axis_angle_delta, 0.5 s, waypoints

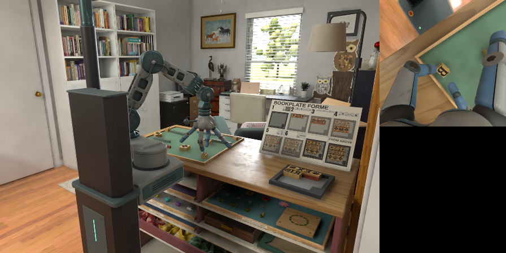R 385 -51 68, 0 0 -100, 97 25 0, 45, tips 0 -32 157, 124 0 138, 0 32 157, -124 0 139. Base. Camera -655 -725 500, 78 57 -26, 59 -81 -1

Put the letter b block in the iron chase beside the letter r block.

position: 0.0 0.0 -2.5; rotation: 0.79 0.28 -0.55 0.1; gripper: 4.4; index: 0.0 0.0 0.0; ring: 0.0 0.0 0.0
base: 0.0 0.0 0.0
